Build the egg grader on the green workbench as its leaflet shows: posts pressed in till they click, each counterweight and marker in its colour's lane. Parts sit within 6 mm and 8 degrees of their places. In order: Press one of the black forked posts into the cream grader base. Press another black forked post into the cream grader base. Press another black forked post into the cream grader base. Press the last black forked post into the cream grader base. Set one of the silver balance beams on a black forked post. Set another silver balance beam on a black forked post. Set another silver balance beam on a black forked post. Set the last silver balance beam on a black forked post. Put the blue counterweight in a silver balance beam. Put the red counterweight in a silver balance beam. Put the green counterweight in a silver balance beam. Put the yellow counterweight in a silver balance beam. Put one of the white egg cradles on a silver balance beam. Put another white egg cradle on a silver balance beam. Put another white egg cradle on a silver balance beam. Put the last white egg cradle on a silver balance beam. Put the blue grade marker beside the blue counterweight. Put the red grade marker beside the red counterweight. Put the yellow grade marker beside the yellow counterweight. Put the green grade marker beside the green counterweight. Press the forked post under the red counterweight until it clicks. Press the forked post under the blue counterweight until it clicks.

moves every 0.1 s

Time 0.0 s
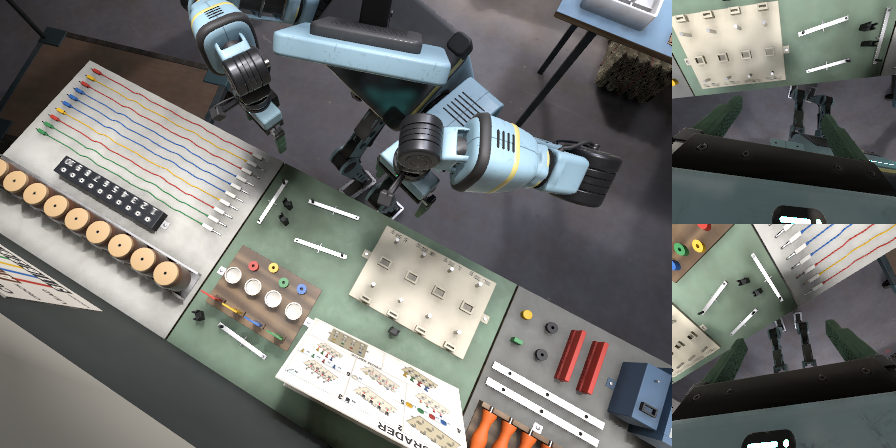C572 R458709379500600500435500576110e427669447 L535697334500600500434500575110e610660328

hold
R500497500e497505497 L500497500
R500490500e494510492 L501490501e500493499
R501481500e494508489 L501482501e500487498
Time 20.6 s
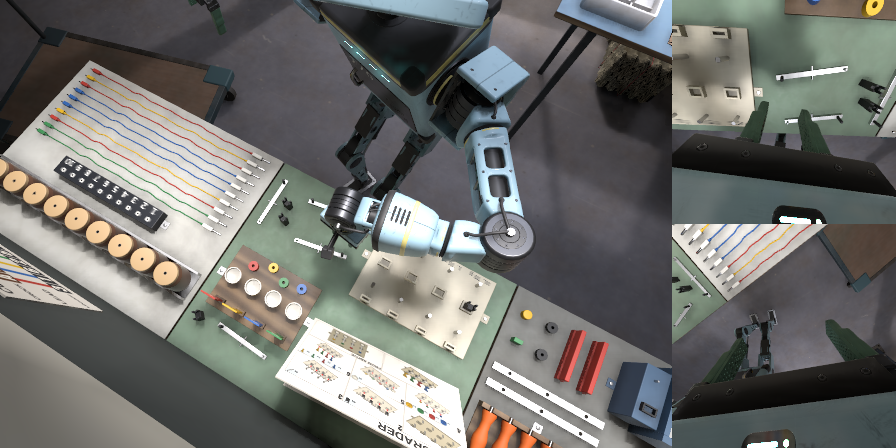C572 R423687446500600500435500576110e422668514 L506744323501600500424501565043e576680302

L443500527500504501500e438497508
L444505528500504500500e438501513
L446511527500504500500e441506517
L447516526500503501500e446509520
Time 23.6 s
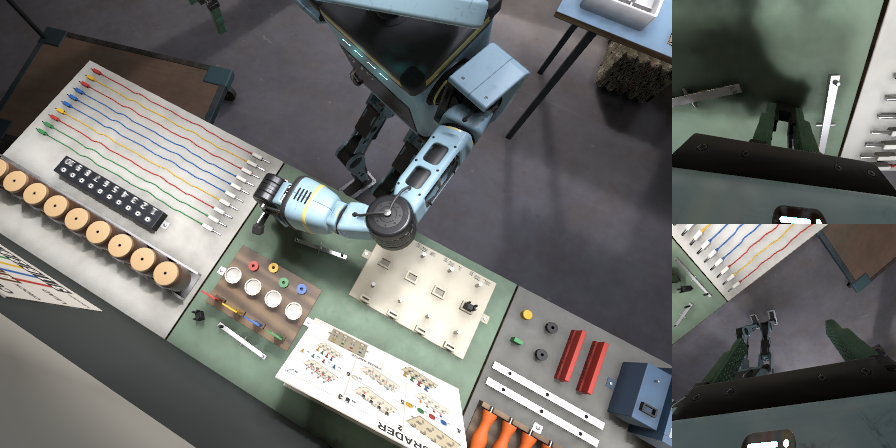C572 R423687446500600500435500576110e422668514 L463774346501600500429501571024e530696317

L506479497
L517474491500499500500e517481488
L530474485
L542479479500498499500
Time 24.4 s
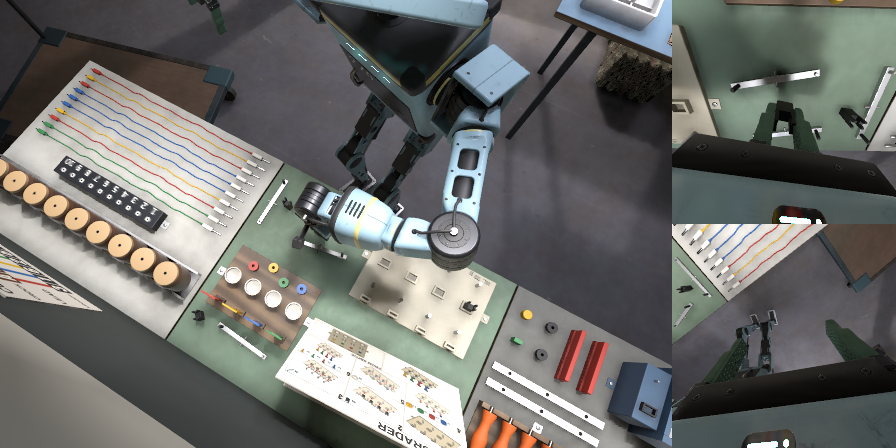C572 R423687446500600500435501576110e422668514 L489759333501600499426501567024e561685303

L552496474501496499500e558499493
L553498474500496499500e560500497
L553500475499495500500e561502502
L553500475500495500500e560504507
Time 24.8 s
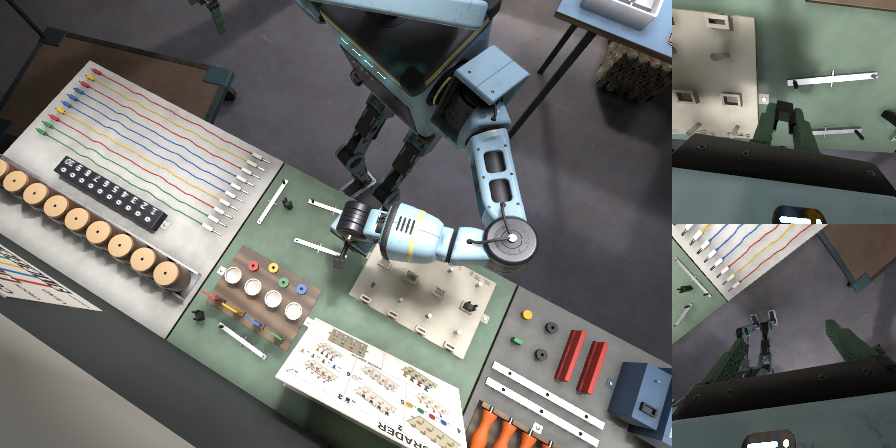C572 R423687446500600500435501576110e422668514 L515758320501600500421501561024e587685302

L551499474500496500500
L552502475500496499500
L552501475500495499500
L553502474500495499500
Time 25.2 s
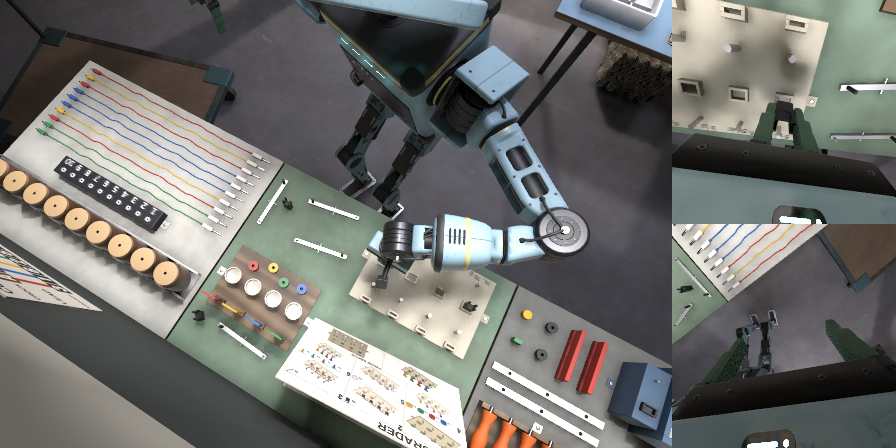C572 R423687446500600500435501576110e422668514 L537758309501600501417500555024e613689309

L553503474499496500500
L552504475499496500500
L551505475500497499500
L546508478500498499500
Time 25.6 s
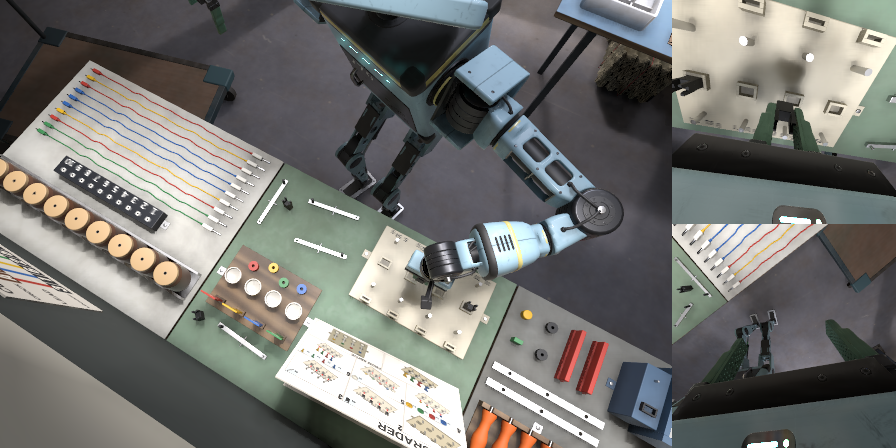C572 R423687446500600500435501576110e422668514 L557759300501600500414500551024e632692321

L538510482
L525513488
L513514493e504504506
Re501498501 L504510497
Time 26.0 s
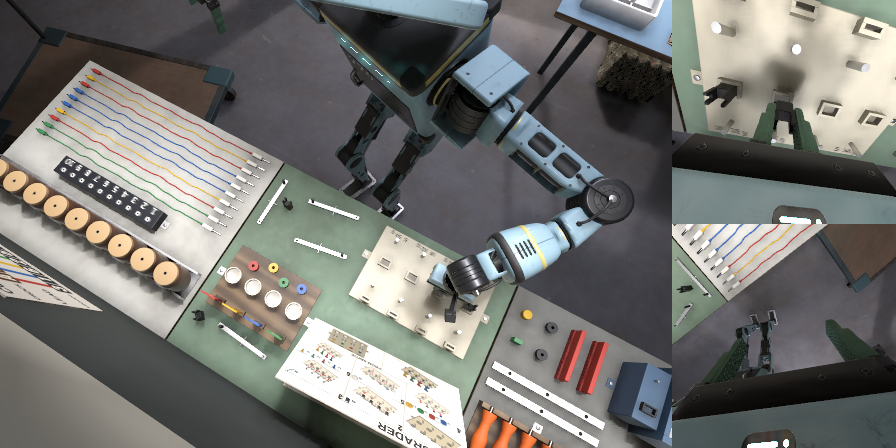C572 R423687446500600500435500576110e422669514 L572765293501600501413501550024e638693327

hold
hold
hold
L501503501
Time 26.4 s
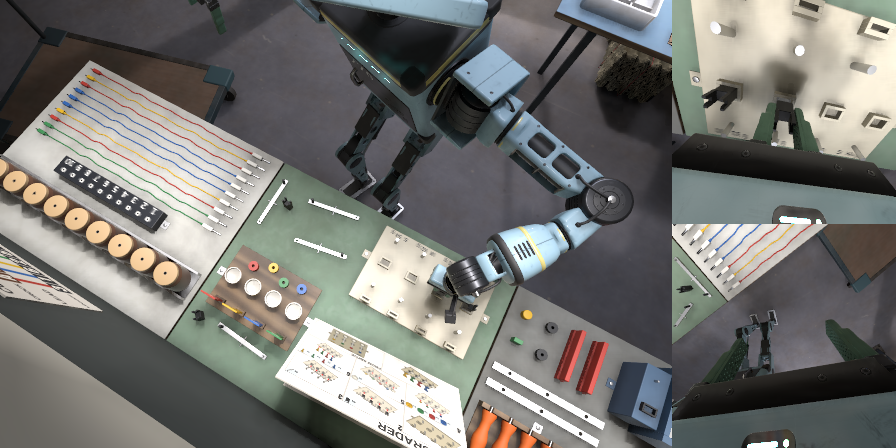C572 R423687446500600500435500576110e423668514 L572766292501600501413501550024e638693327

L501506501
L501508501
L500509500
L500509500
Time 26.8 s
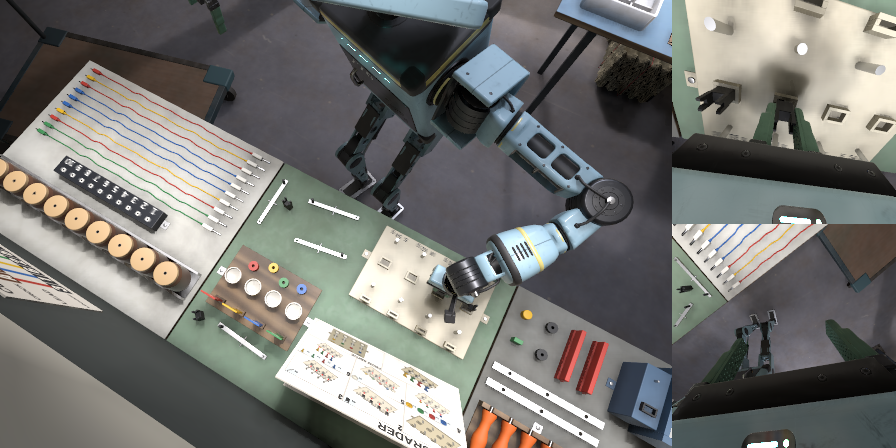C572 R423687446500600500435500576110e423668514 L572769293501600500413501550024e638693327

L500509500
L500510500
L500511500
L501515500
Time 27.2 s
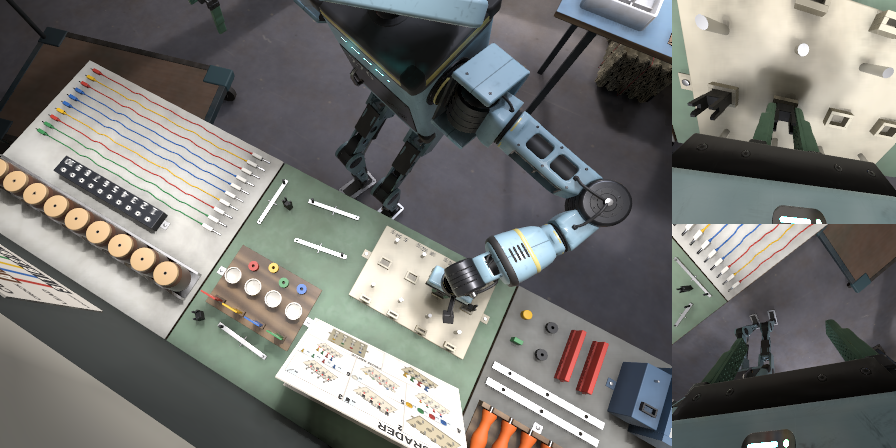C572 R423687447500600499435501576110e423668514 L572771293501600500413501550024e637693326

L501518501
L501518501
L501513501
L501502501
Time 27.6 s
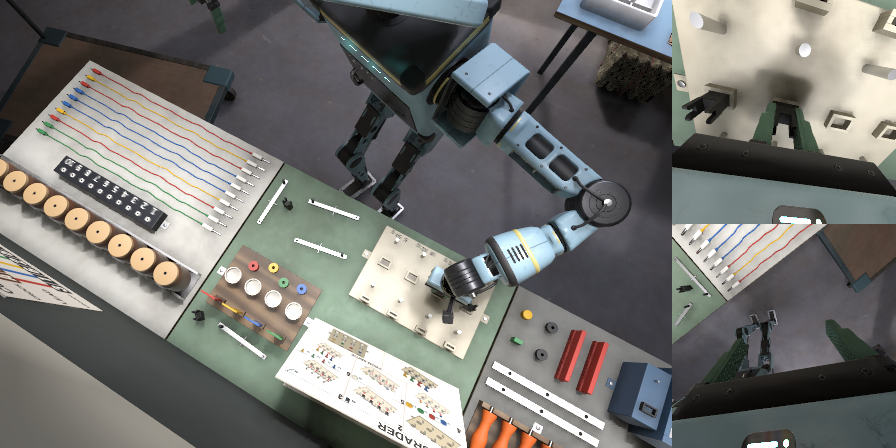C572 R423687447500600500435501576110e423668514 L572773293500600500413500549024e637693326

L501494501e502504504
L501492501
L500492501
hold
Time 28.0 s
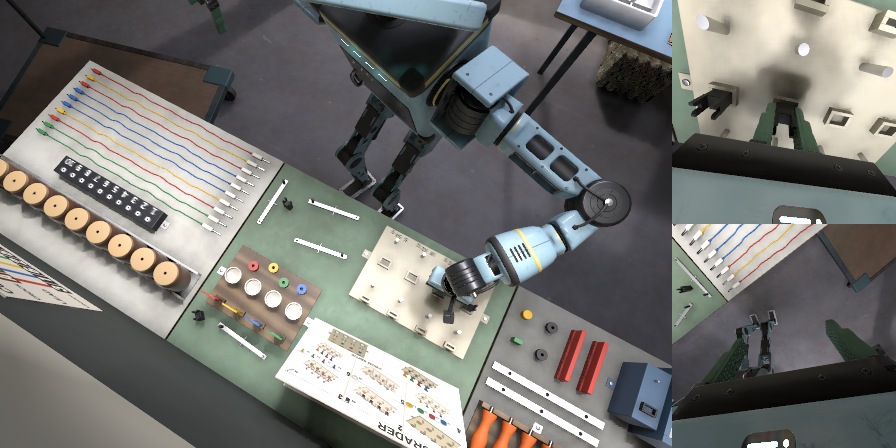C572 R423687446500600500435500576110e422668514 L572771293501600500413501550024e638694326

L500500500500500499500
hold
hold
L500505500
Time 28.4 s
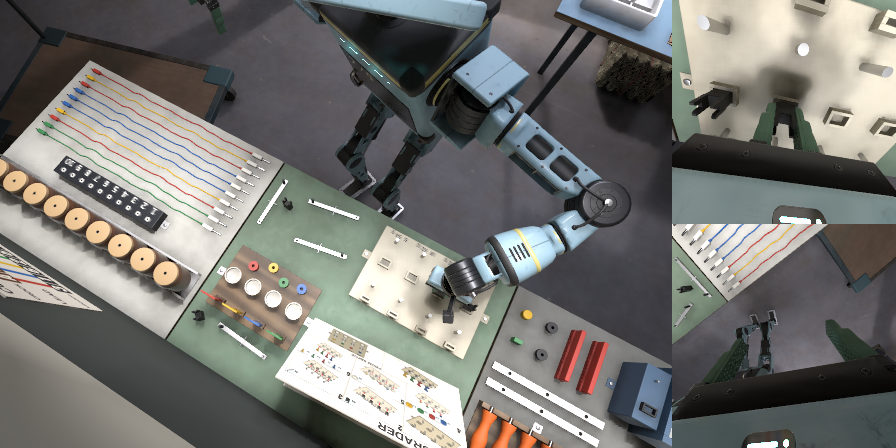C572 R423687446500600500435500576110e422668514 L572771293502600500413501550024e637694326

L500510500
L500512500
L501512500
L501512501
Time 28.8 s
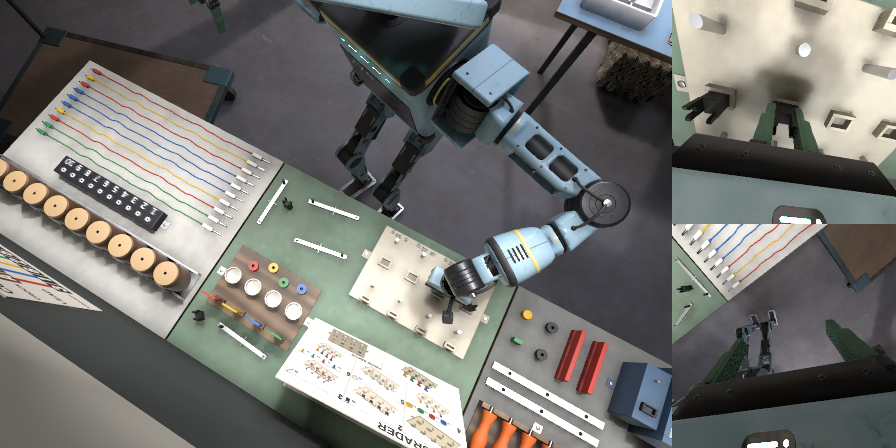C572 R423687446500600500435501576110e422668514 L572773293501600500413500550024e637693326

hold
hold
hold
hold
L501508501
